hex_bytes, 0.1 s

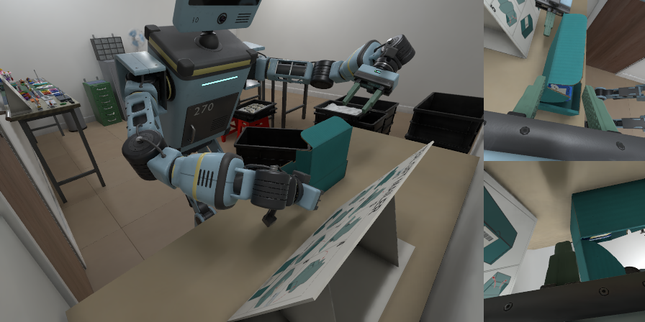R 164 395 501, 59 53 61, -72 0 70, 0. L 330 227 700, -66 62 -42, -65 -18 74, 52. Base. Camera 478, -3 50 87, 100 5 0

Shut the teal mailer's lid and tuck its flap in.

7FA8118D880383C7F9FF68DB7F28F37ED7BA7F386E800800800
